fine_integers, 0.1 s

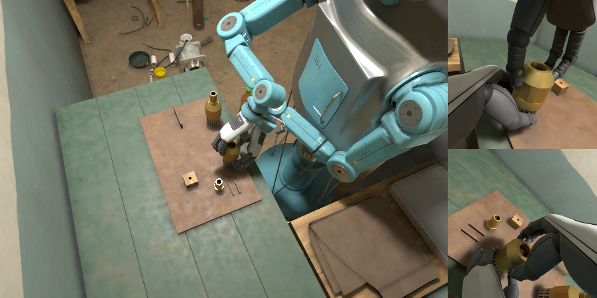R 411 57 892, 0 1 -100, 99 11 0, 50, tips 11 14 124, 25 78 125, 6 79 125. L 409 56 828, 80 -7 -59, -9 -100 0, 42, tips 13 -18 124, 20 -75 126, 5 -76 126. Base. Camera 569 457 1664, -15 -45 -88, -96 26 3
41070,5710,89177,-20886,-23324,-75,4977,1102,1369,12409,2514,7790,12504,642,7901,12511,40886,5572,82758,27602,-1267,14040,4239,1316,-1832,12414,2010,-7505,12572,454,-7638,12581,0,0,0

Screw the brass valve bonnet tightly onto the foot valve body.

41093,5710,89197,-21006,-23223,-68,3639,1253,1666,12409,2466,7690,12504,644,7804,12511,40803,5614,82846,27654,-1109,14088,2738,2103,-5570,11130,1957,-4937,11846,466,-6078,12130,6,-11,-2
